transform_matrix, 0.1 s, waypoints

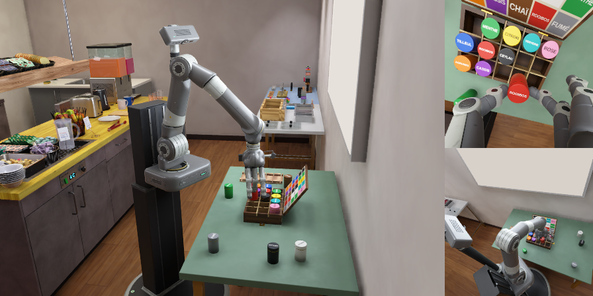R 440 137 144, 1 -1 -100, 72 -69 2, 38, tips 0 -32 176, 30 101 174, 0 28 177, -30 98 175. Base. Camera 1391 -1097 864, -64 70 -33, 74 67 -3
matrix: 0.695 0.719 0.013 0.440 0.719 -0.694 -0.012 0.137 0.001 0.017 -1.000 0.144; gripper: 0.038; thumb: 0.000 -0.032 0.176; index: 0.030 0.101 0.174; middle: 0.000 0.028 0.177; ring: -0.030 0.098 0.175
base: 0.000 0.000 0.000

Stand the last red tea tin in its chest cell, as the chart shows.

matrix: 0.695 0.718 0.013 0.440 0.719 -0.695 -0.011 0.136 0.001 0.017 -1.000 0.134; gripper: 0.024; thumb: 0.000 -0.023 0.174; index: 0.030 0.097 0.176; middle: 0.000 0.015 0.173
